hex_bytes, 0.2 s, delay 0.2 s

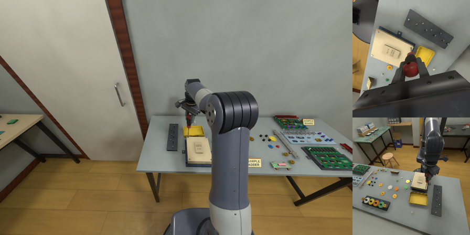R 84 480 553, 0 100 1, -67 -1 74, 31. Base. Camera 1504, 0 64 77, 100 0 0

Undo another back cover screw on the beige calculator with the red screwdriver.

8007FA7FE801802513CD3800800800
